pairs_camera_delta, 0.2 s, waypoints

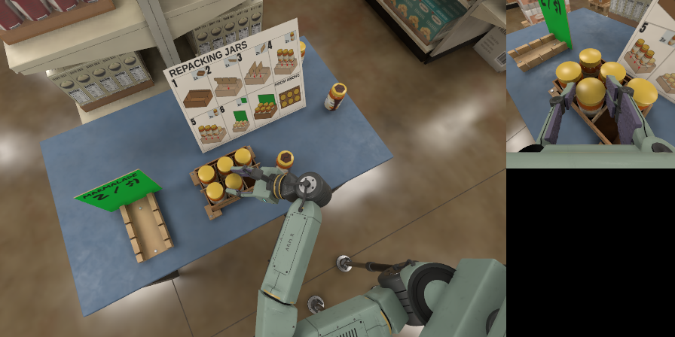R -51 38 741, -78 -5 63, 31 -90 31, 50. Base. Camera 823, 0 -33 -94

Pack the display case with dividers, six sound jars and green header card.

position x=+0 y=+1 z=+3 grip=-10
